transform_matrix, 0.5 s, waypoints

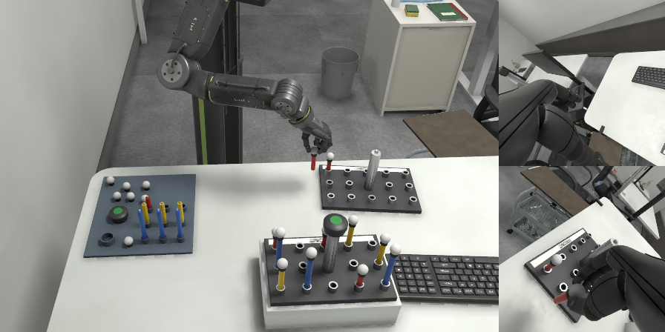R 359 -291 138, -5 -2 -100, 82 58 -5, 14, tips 13 27 104, 19 53 105, 5 53 104, -9 36 47, -18 35 43. L 565 -68 613, 0 0 -100, -100 0 0, 81, tips 13 10 103, 18 -89 104, 3 -90 105, -11 -90 102, -24 -88 86. Base. Camera 677 -1301 957, -35 68 -64, 89 46 1
right matrix: -0.576 0.816 -0.050 0.359 0.818 0.576 -0.020 -0.291 0.013 -0.052 -0.999 0.138; gripper: 0.014; thumb: 0.013 0.027 0.104; index: 0.019 0.053 0.105; middle: 0.005 0.053 0.104; ring: -0.009 0.036 0.047; little: -0.018 0.035 0.043
left matrix: 0.001 -1.000 -0.002 0.565 -1.000 -0.001 0.003 -0.068 -0.003 0.002 -1.000 0.613; gripper: 0.081; thumb: 0.013 0.010 0.103; index: 0.018 -0.089 0.104; middle: 0.003 -0.090 0.105; ring: -0.011 -0.090 0.102; little: -0.024 -0.088 0.086
base: 0.000 0.000 0.000

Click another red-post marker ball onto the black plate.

right matrix: -0.858 0.511 -0.046 0.467 0.513 0.857 -0.042 -0.195 0.018 -0.059 -0.998 0.124; gripper: 0.000; thumb: 0.013 0.039 0.100; index: 0.018 0.045 0.103; middle: 0.006 0.048 0.102; ring: -0.009 0.035 0.047
left matrix: 0.001 -1.000 -0.003 0.565 -1.000 -0.001 0.003 -0.068 -0.003 0.003 -1.000 0.613
